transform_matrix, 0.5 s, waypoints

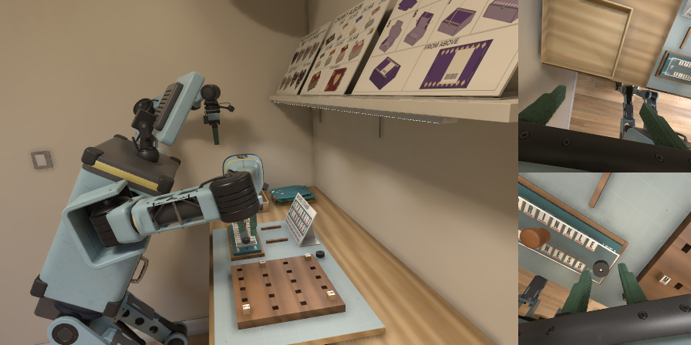R 416 -79 110, -1 0 -100, 68 -73 -1, 40. L 357 394 352, 0 0 -100, 0 -100 0, 110. Base. Camera 326 -1093 554, 14 96 -24, 98 -16 -8
right matrix: 0.730 0.683 -0.005 0.416 0.683 -0.730 0.002 -0.079 -0.002 -0.005 -1.000 0.110; gripper: 0.040
left matrix: 1.000 0.000 0.000 0.357 0.000 -1.000 0.000 0.394 0.000 0.000 -1.000 0.352; gripper: 0.110
base: 0.000 0.000 0.000

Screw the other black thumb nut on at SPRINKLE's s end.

right matrix: 0.323 0.946 0.000 0.597 0.946 -0.323 -0.004 -0.146 -0.003 0.001 -1.000 0.108
left matrix: 1.000 0.000 0.000 0.358 0.000 -1.000 0.000 0.394 0.000 0.000 -1.000 0.352
